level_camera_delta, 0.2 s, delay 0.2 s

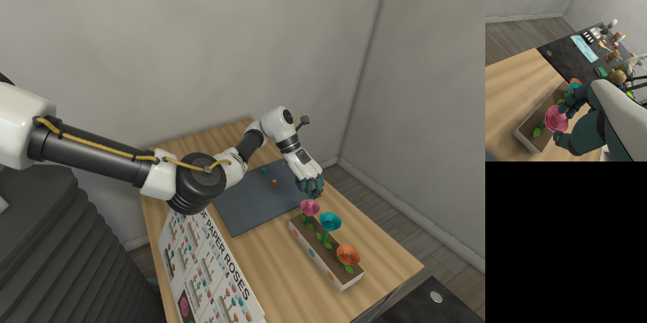R 168 512 483, 3 100 -5, 65 -6 -75, 26, tips 15 26 125, 24 67 125, 6 67 125, -10 40 66, -22 39 59. Base. Camera 697, -3 63 77, 100 5 0

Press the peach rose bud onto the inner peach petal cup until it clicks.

R483498544501445501500t500500500i500500500m500500500r500501500l501500500 B500500500
